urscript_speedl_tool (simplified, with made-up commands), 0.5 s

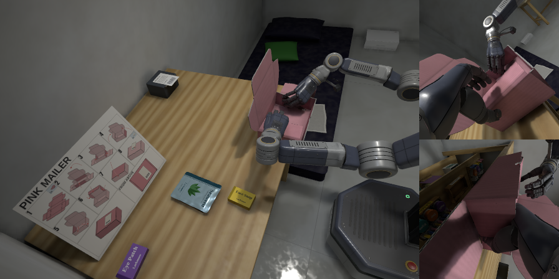R 239 810 857, -67 69 25, -37 -2 -93, 0, tips 14 41 123, 20 52 126, 5 51 126, -13 50 121, -29 49 109. L 153 741 652, 0 85 53, -48 46 -74, 58, tips 14 -10 124, 21 -83 125, 4 -83 125, -13 -83 122, -28 -86 110. Base. Camera 1613, -10 76 65, 99 14 0

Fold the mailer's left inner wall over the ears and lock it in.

right: speedl(in_tool([0.000, 0.000, 0.000, 0.00, 0.00, 0.00]), a=5)
right: rq_move(255)
right: set_thumb([0.000, 0.000, 0.000])
right: set_index([0.000, 0.000, 0.000])
right: set_middle([0.000, 0.000, 0.000])
right: set_ring([0.000, 0.000, 0.000])
right: set_little([0.000, 0.000, 0.000])
left: speedl(in_tool([-0.002, 0.009, 0.028, -0.18, 0.00, 0.00]), a=5)
left: rq_move(99)
left: set_thumb([0.000, 0.000, 0.000])
left: set_index([0.000, 0.000, 0.000])
left: set_middle([0.000, 0.000, 0.000])
left: set_ring([0.000, 0.000, 0.000])
left: set_little([0.000, 0.000, 0.000])
set_base([0.000, 0.000, 0.000])
